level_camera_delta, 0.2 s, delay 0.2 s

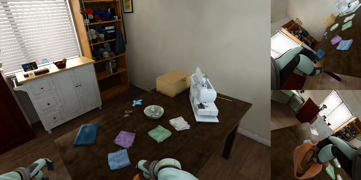R -21 629 396, -13 98 17, -63 -21 74, 7, tips 12 31 103, 18 51 104, 4 51 105. L -400 553 375, 2 97 26, -8 26 -96, 23, tips 13 -22 104, 18 -57 105, 3 -57 105. Base. Camera 845, -4 47 88, 100 8 0

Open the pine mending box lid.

R500500501500500500493t502513495i499493497m500494498 L500500501t500501500i500500500m499500500 B512621395
